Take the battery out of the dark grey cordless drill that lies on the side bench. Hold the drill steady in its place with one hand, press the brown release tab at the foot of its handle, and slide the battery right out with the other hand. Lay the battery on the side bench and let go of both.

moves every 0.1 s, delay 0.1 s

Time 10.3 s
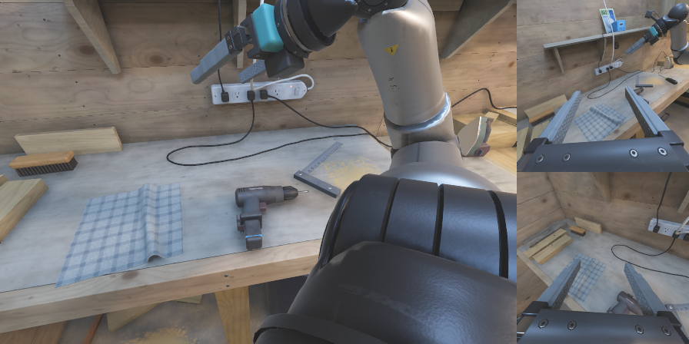C537 R488524344434550555570518569080e568546324 L423524268534507594593511465080e419559158

hold
R499503501499500500500 L503505504501500509500
R498507501497501499500 L507512510503501524500
R498511502496502498500 L511518516505502537500
R498513502495503498500 L514523520505504547500
R497515502494503497500 L516526521505507552500
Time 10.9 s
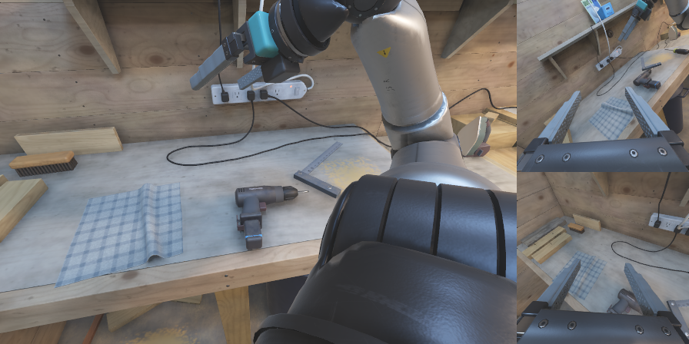C537 R487528344436555554573520566080e568546324 L427532274531517593575556465080e417560163

R496518503494503497500 L517526521505509553500
R497520503493504497500 L517526521504511553500
R498522502493504496500 L518526520503514553500
R498522502493504496500 L518526519503516551500
R498523501493505496500 L519526519503518551500
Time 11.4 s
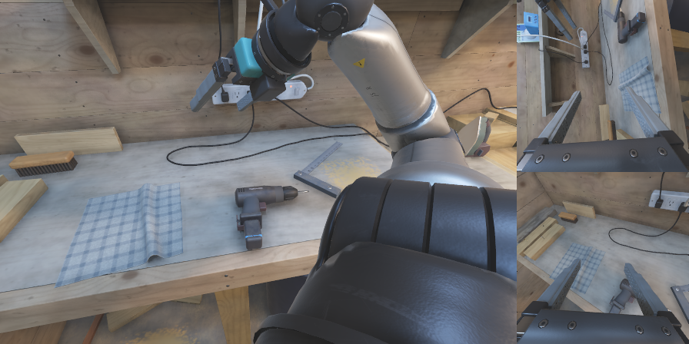C537 R485538346444565551578523558080e568545324 L436546285525537589486593465080e413561176

R498524501493505496500 L520525519502520551500
R499524500493505496500 L520524519501522550500
R500524500493505496500 L520525519501524549500
R501523500493505495500 L521524518501526548500
R502524499493505495500 L522523517501527548500
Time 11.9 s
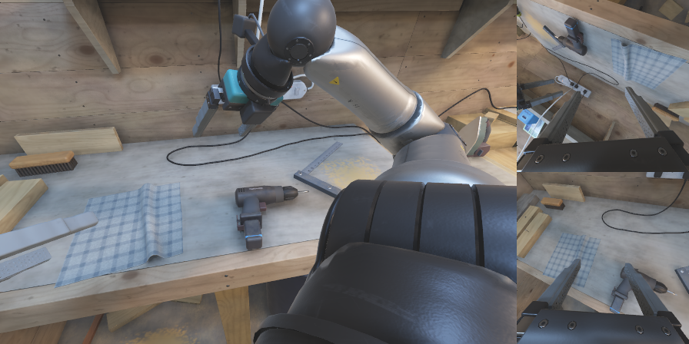C537 R485551346454576546585523547080e568544324 L447559295518555582409541493080e409558193

R502524499494506495500 L522523517500528548500
R503524498494506495500 L523523516500530546500
R504524498494506495500 L524523516500531545500
R505524497494506495500e502496500 L525522516500531545500
R505525497494506495500e503495500 L526521516500532545500
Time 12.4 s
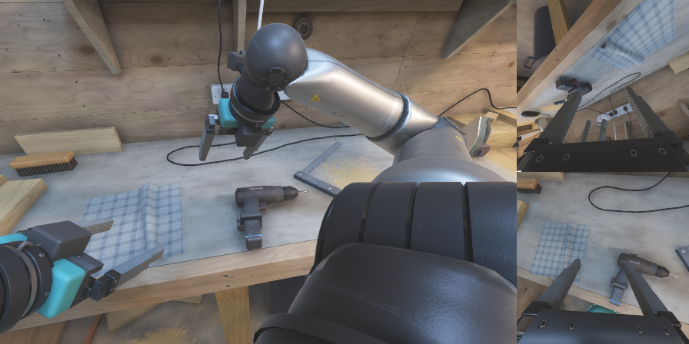C537 R487564345467584542592519535080e568542325 L459572304509566575420460545080e409550213

R506524497495506495500 L526521515500533545500
R507524496495506495500 L528521515500534544500
R508523495495506494500 L529520515500534543500
R508524495495506494500 L531519514500534544500
R508522496496505495500 L532519514501534544500
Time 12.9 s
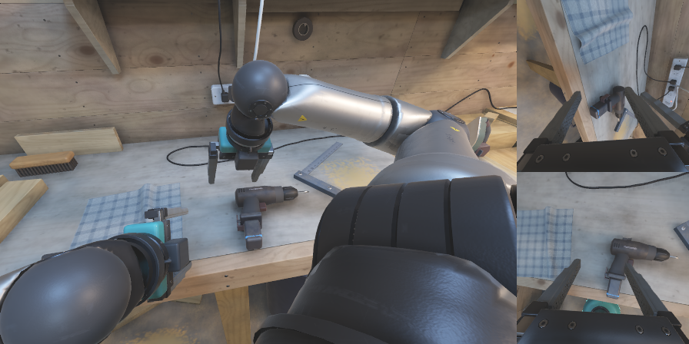C537 R491577343480591537597512522080e568540325 L474584312498569573511428569080e418538235

R509521495497505495500 L533518513501533544500
R509519495497505495500 L534517512502532543500
R508517495497505495500e499498502 L536517512502531542500e542492535
R508515496497504496500e498495502 L534515511503528538500e537512524
R508514496498504496500e499496501 L531512508503523533500e530521518
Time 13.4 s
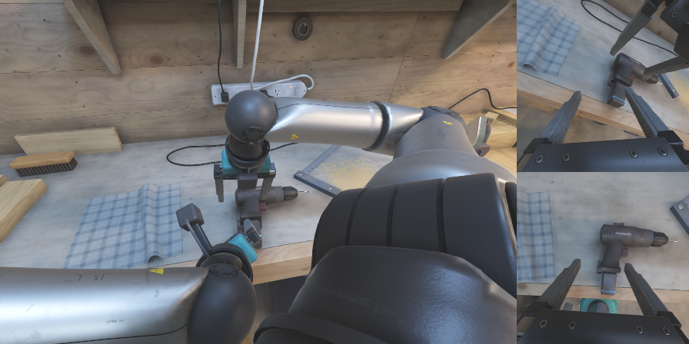C537 R495587340491594533599505513080e567539326 L492593319490561578588469535080e438532254

R507513495498503496500 L526509506503518527500e522531509
R506510496499503497500 L521506505503514522500e514540501
R504507497499502498500 L513504503502509514500e508534497
R502503499 L506501501501504506500e502516497
hold
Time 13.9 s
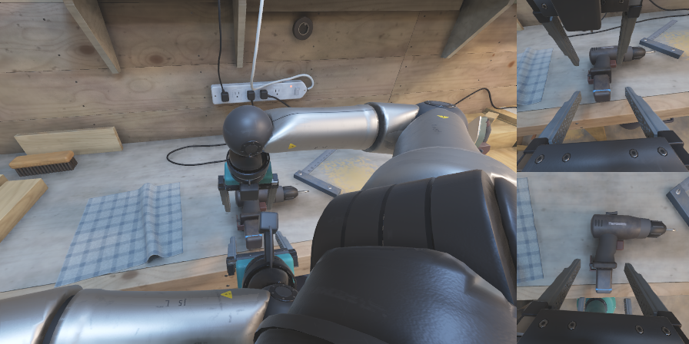C537 R498592339497595531600500509080e567538326 L501596322489555583599500513080e445547256

hold
R500501500
R500507502
R499515505
R499520507
R499522507
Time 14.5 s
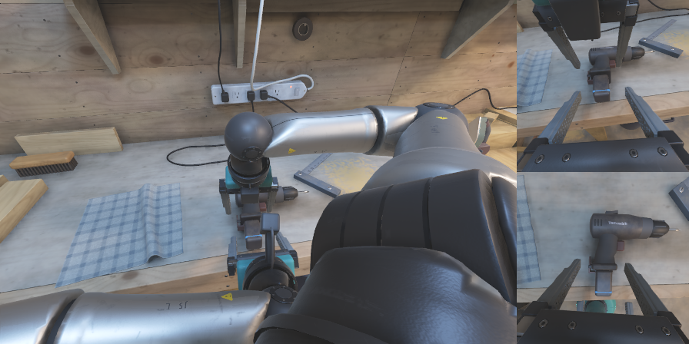C537 R498596340497595531600500509080e567538326 L501596322489555583599500513080e445547256

R499521507500500500500
R500518506
R500514505
R500511504
R500506502
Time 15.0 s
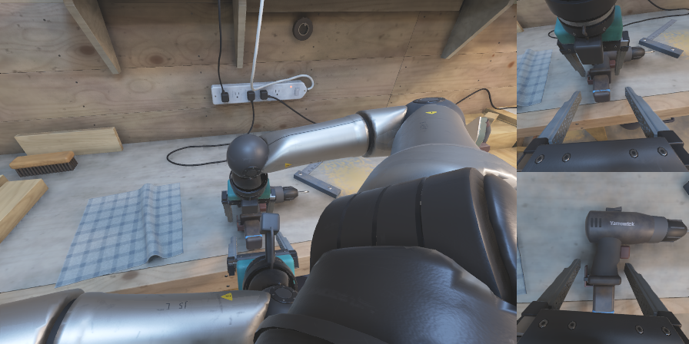C537 R498606343498595531600500508080e566536328 L501596322489555583599500513080e445547256

R499502500
hold
R500500500
R500500500500500500460
R500500500500500500460
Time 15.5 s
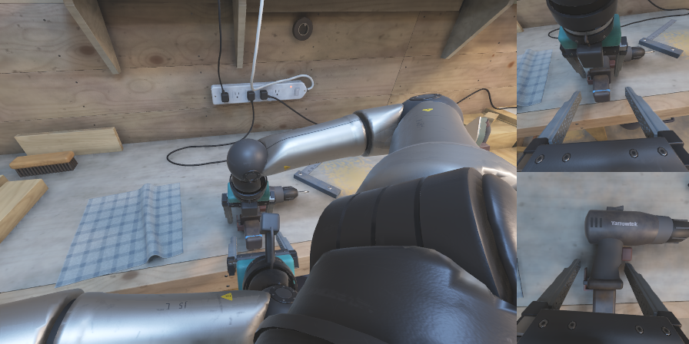C537 R498607344497595531600500508080e565536328 L501596322489555583599500513080e445547256

R500500500500500500460
R500500500500500500460
R500500500500500500460
R500500500500500500490
R500500500500500500490
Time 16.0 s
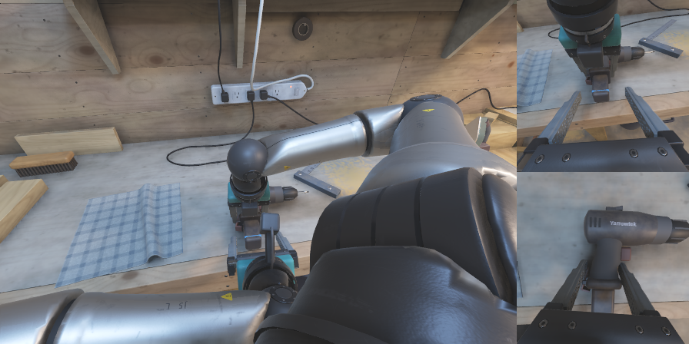C537 R498607344497595531600500508057e565536328 L501596322489555583599500513080e445547256

R500500500500500500490
hold
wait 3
L498510502500501500494e498511496
L496519505500501500483e496523491
L495519509500501500500e498524491
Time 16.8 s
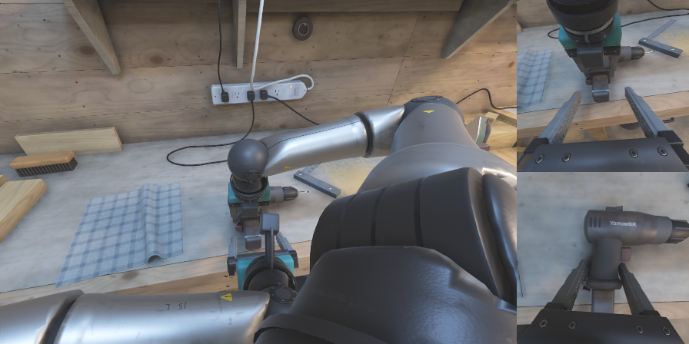C537 R498607344497595531600500508057e566537327 L501599322490555583599500512071e445551254

L496513514500501500489e501519493
L497508515e502514495
L498504513e503509497
L499501507e502504499
Le501501500
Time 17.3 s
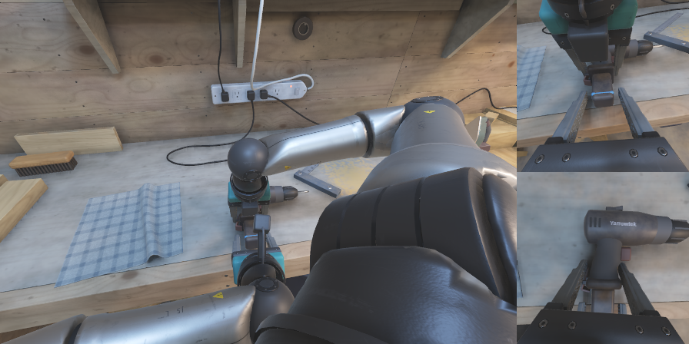C537 R498607344497595531600500508057e566537327 L499604329490555583599500511056e445558252

hold
L500500500500500500460
L500500500500500500460
L500500500500500500460
L500500500500500500460
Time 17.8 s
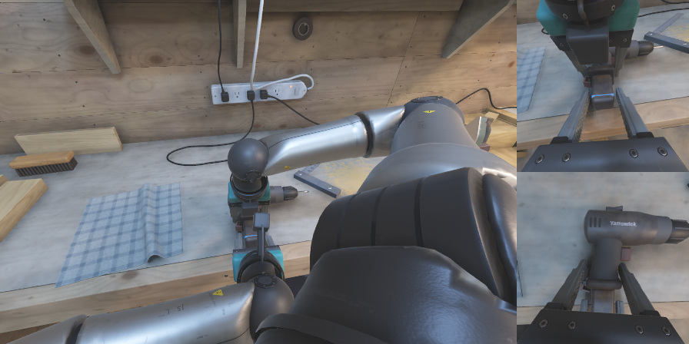C537 R498607344497595531600500508057e566537327 L499604329491555583599500511038e445558252

L500500500500500500462
hold
hold
L500500498e499504497
L500500495e499508495
L501500491e498510494
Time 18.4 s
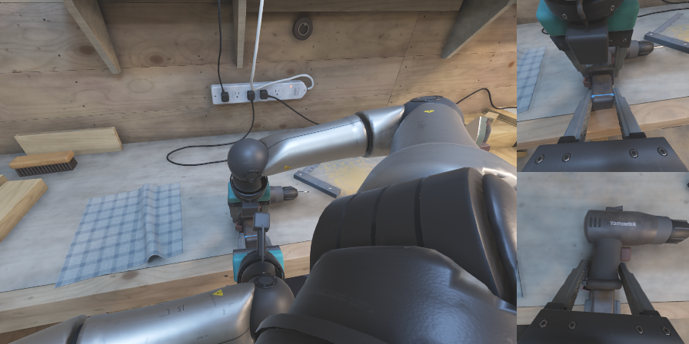C537 R498607343497595531600500508057e566536327 L499604329490555583599500512036e445559251

R500500501 L501500488e497511493
L502500486e497510493
L501499488e498510493
L501499489e499510493
R500500501500500500500 L501499491e500509494
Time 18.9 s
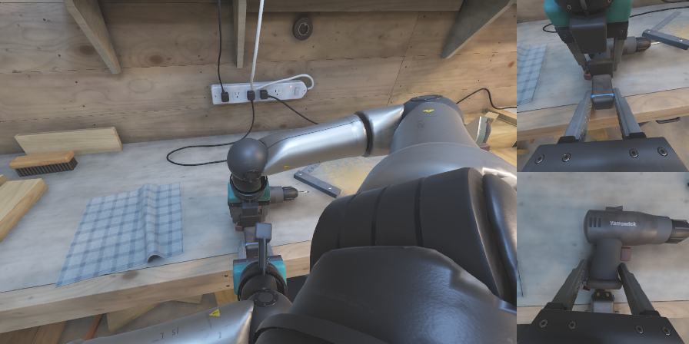C537 R498607344497595531600500508057e566536328 L500604323491555583599500511036e444565247

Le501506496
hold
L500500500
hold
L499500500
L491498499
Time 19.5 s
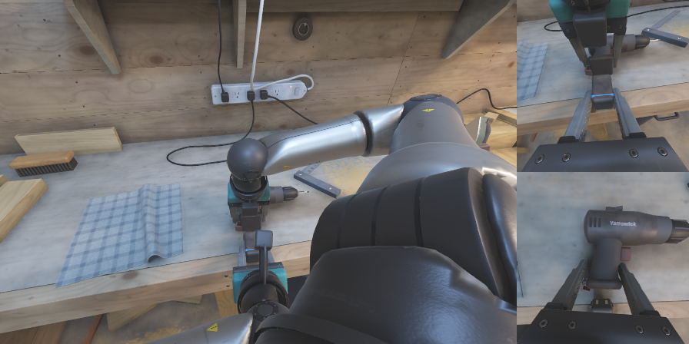C537 R498607344498595531600500508057e565536328 L500605321491555583599500511036e444566246

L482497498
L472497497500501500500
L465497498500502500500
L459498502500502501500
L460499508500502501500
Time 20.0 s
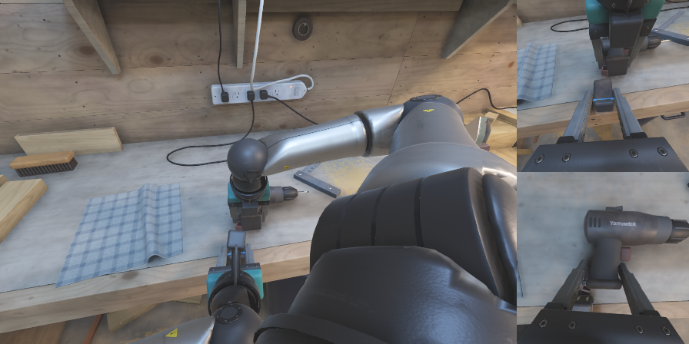C537 R498607344497595531600500508057e566536328 L487603320492555583600500509038e431562239

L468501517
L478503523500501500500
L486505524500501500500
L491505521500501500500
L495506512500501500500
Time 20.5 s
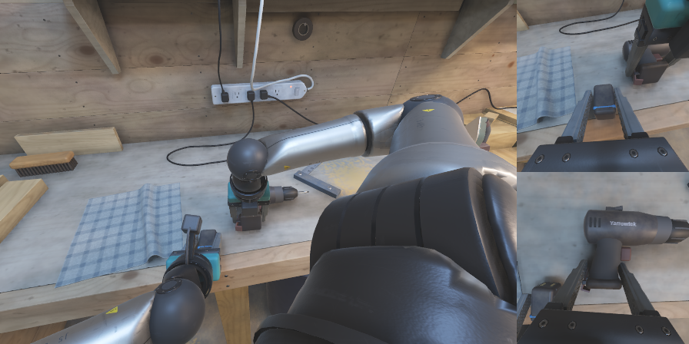C537 R498607344498595531600500508057e565536328 L474604330494554584600500507040e427557238

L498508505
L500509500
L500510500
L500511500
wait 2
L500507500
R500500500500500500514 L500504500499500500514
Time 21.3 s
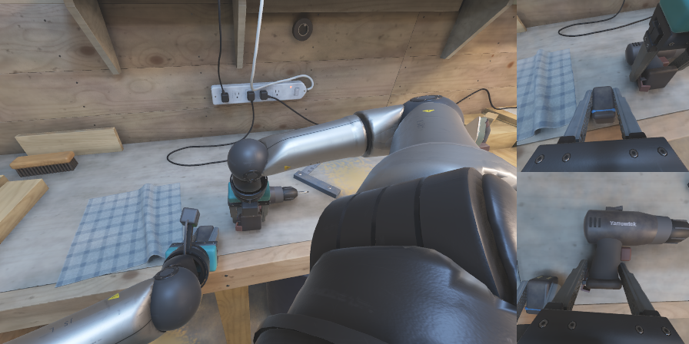C537 R498607344497595531600500508057e565536328 L473604333495554584600500506036e427557239

hold
L500503501500500500500
L501500500
R500498500500500500505 L501498498500500500506
R500489497 L501493494
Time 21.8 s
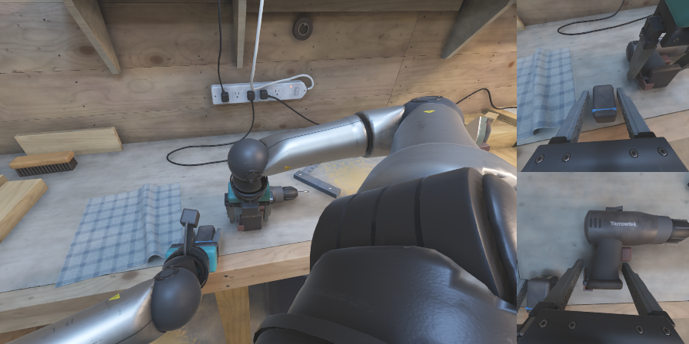C537 R498607344497595531600500508075e566537327 L473605332495554584600500506054e427557239

R500478493 L501487488
R500466490 L500480482
R498458489501499501500 L500475477
R491454496503495505500 L501472474
R485454505505491508500 L502470473
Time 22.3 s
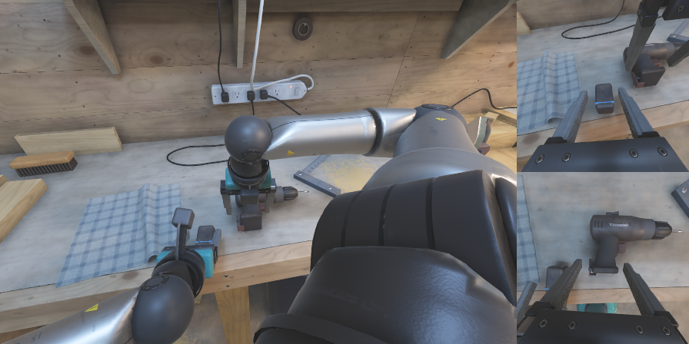C537 R497591340495595532599502510076e568540326 L473596323495555584600500506056e421552235

R483457509507489510500e501503498 L502472474
R484462510507489510500e503502497 L501475477
R486469508506491508500e501502499 L501479481
R488474507505493507500e499501500 L501483484
R493486504503496504500 L500490491
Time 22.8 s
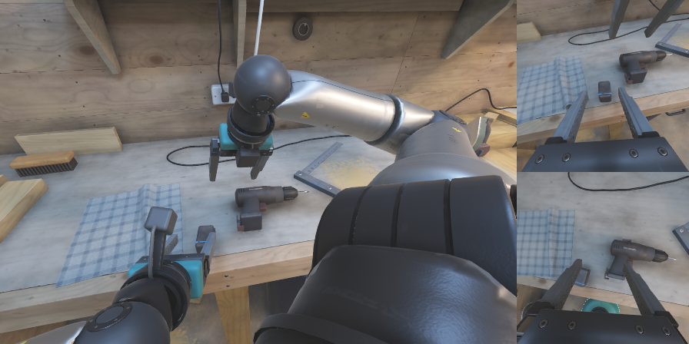C537 R489570344473588539594516529076e568541325 L474582311495555584600500506056e417546232

hold
hold
hold
hold
R500500500
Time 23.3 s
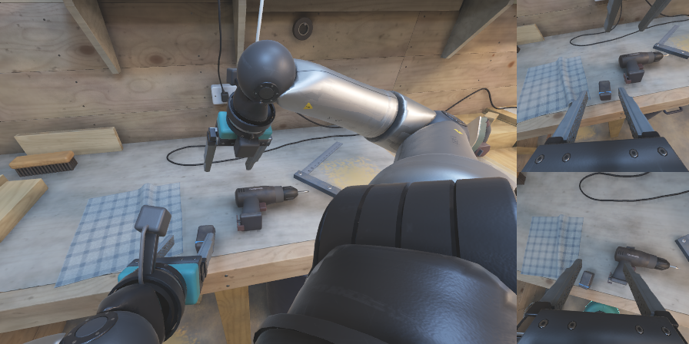C537 R488568344470587540593517531076e568541325 L474580309495555584600501506056e416545231

hold
hold
hold
hold
hold
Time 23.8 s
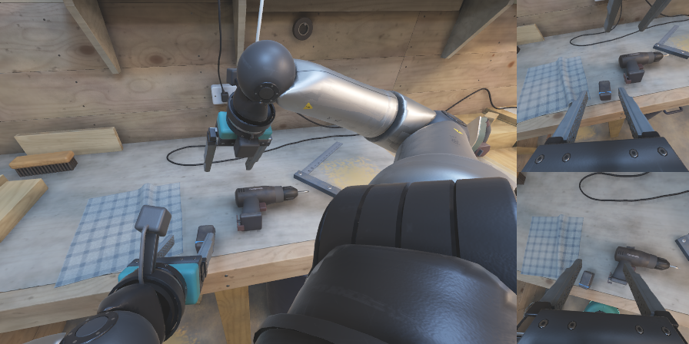C537 R488568344470587540593517531076e568541325 L474580309495555584600501506056e416545231

done
